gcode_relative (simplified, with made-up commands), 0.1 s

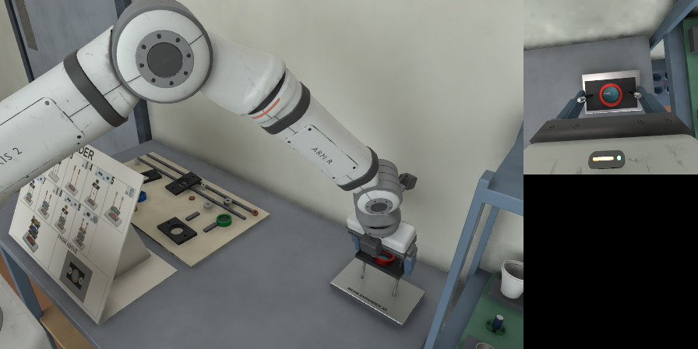R 691 -352 102, 42 0 -91, -1 -100 0, 94. Base. Camera 93 -557 629, 65 57 -51, 66 -75 0

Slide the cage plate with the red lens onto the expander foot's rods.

G91 G1 X-0.2 Y0.5 Z-13.9 A0.0 B0.0 C0.0 S83.8
